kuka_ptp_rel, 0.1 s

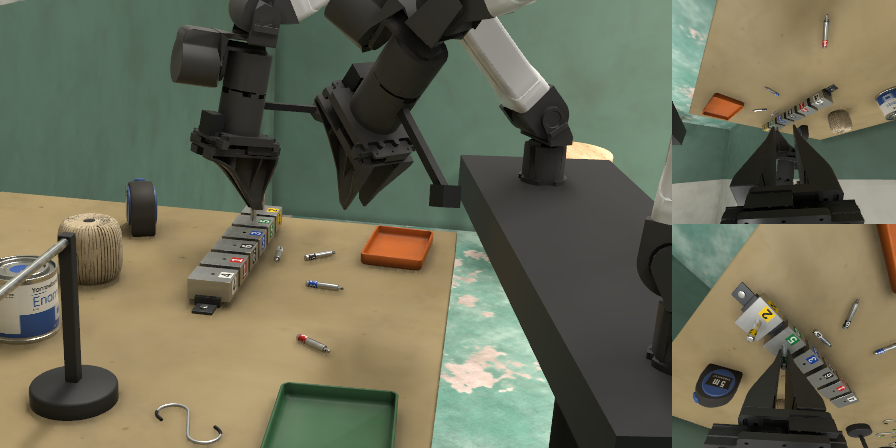R joints 20 42 72 56 88 -13, 478 -151 59, 14 9 -99, -54 84 0, 7. L joints 29 -3 121 26 74 -21, 358 97 144, 36 -52 -78, 82 57 0, 24. Camera 419 1121 461, -4 -95 -32, -100 2 4

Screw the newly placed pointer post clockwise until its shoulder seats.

R: PTP_REL {A1 -0.39, A2 0.00, A3 0.00, A4 0.19, A5 1.88, A6 11.85}
R: GRIP(0.0)
